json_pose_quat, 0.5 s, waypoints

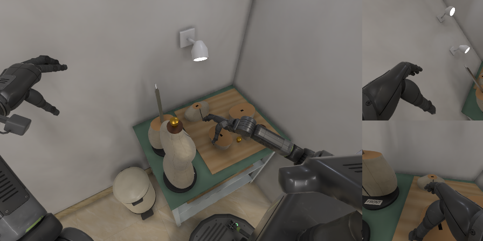R 464 -302 826, 32 41 -85, 85 -52 7, 96, tips 15 -21 118, 21 115 119, 4 115 120, -13 116 116, -28 113 96. L 644 143 1316, 33 -47 -82, -47 67 -57, 96, tips 15 12 123, 21 -106 124, 4 -106 125, -13 -107 122, -28 -104 102. Base. Camera 164 170 1640, 44 -41 -80, -72 -70 -3
{"right": {"position": [0.464, -0.302, 0.826], "rotation": [0.103, -0.834, -0.479, -0.253], "gripper": 0.096, "thumb": [0.015, -0.021, 0.118], "index": [0.021, 0.115, 0.119], "middle": [0.004, 0.115, 0.120], "ring": [-0.013, 0.116, 0.116], "little": [-0.028, 0.113, 0.096]}, "left": {"position": [0.644, 0.143, 1.316], "rotation": [0.091, -0.287, 0.909, -0.287], "gripper": 0.096, "thumb": [0.015, 0.012, 0.123], "index": [0.021, -0.106, 0.124], "middle": [0.004, -0.106, 0.125], "ring": [-0.013, -0.107, 0.122], "little": [-0.028, -0.104, 0.102]}, "base": [0.000, 0.000, 0.000]}

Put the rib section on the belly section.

{"right": {"position": [0.443, -0.318, 0.825], "rotation": [0.029, -0.940, -0.202, -0.275], "thumb": [0.015, -0.022, 0.118], "index": [0.021, 0.116, 0.119], "middle": [0.003, 0.115, 0.120], "little": [-0.028, 0.114, 0.096]}, "left": {"position": [0.644, 0.144, 1.316], "rotation": [0.092, -0.287, 0.909, -0.287]}}
